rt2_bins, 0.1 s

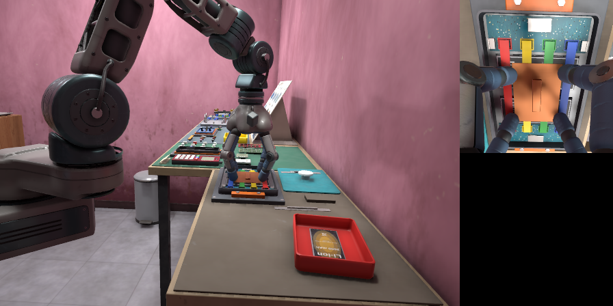R 490 -168 38, 0 0 -100, -6 100 0, 72, tips 0 -45 158, 49 0 158, 0 46 157, -47 0 157. Base. Camera -26 -689 240, 64 74 -21, 76 -65 3

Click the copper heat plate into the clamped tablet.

0 128 128 128 128 128 128 125 128 124 128 131 128 128 128 132 128 126 128 128 128 128 128
